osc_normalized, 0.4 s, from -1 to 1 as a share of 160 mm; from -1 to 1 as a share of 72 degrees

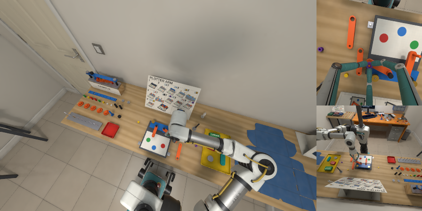R 463 32 895, 0 0 -100, 20 98 0, 12, tips 0 -11 199, 10 6 199, -11 7 199. Base. Camera 238 27 1680, 44 24 -87, 47 -88 0

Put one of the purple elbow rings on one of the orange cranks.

[-0.003, -0.005, -0.058, 0.000, 0.000, 0.000, 1.00, 0.000, 0.000, 0.000, 0.000, 0.000, 0.000, 0.000, 0.000, 0.000, 0.000, 0.000, 0.000]
